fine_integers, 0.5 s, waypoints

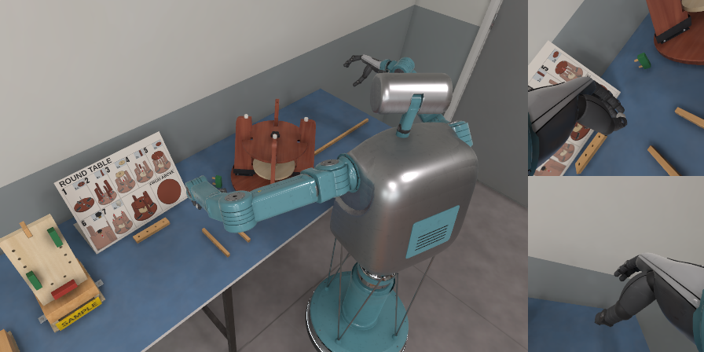R 619 -201 378, 43 51 -74, 88 -5 47, 81, tips 15 -2 124, 21 95 126, 4 94 125. L 423 572 102, 1 0 -100, -100 -1 -1, 9, tips 15 -34 124, 22 -58 126, 4 -59 125. Base. Camera -571 779 1216, 65 -31 -70, -42 -91 2
61928,-20141,37844,-19591,-21428,-11100,8135,1468,-173,12419,2091,9476,12556,399,9447,12505,42298,57206,10197,-22242,22119,-38,893,1511,-3414,12376,2155,-5753,12567,420,-5862,12453,0,0,0

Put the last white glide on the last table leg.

61881,-20029,37890,-19591,-21439,-11109,8112,1481,-173,12424,2097,9470,12559,403,9466,12505,42264,57289,10149,-22252,22128,-43,0,1811,-4114,12176,2086,-5052,12337,420,-5662,12353,1660,-3851,368
